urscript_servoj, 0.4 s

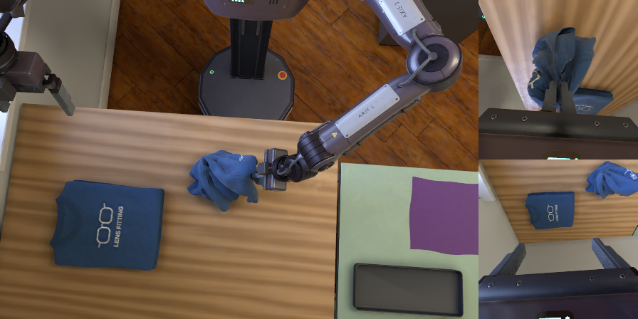R joints -1 145 18 87 -80 51 111, 472 -396 1437, 31 0 -95, 0 100 0, 110. L joints 104 28 -126 91 -34 23 70, 529 33 1024, 0 -47 -88, 100 0 0, 5. Torso joints 853. Base. Camera 644 -22 2074, -14 0 -99, -5 100 1
servoj([-0.0237, 2.5351, 0.3116, 1.5157, -1.3886, 0.8962, 1.9408]) # right
rq_move(0) # right
servoj([1.8144, 0.4927, -2.1950, 1.5897, -0.5880, 0.4025, 1.2221]) # left
rq_move(243) # left
set_torso([0.853])
set_base([0.000, 0.000, 0.0000])

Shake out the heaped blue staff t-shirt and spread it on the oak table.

servoj([-0.0207, 2.5107, 0.3179, 1.5409, -1.3826, 0.8710, 1.9582]) # right
servoj([1.7997, 0.4883, -2.1985, 1.5799, -0.5794, 0.3973, 1.2154]) # left
rq_move(245) # left
set_torso([0.896])
set_base([0.000, 0.000, -0.0003])
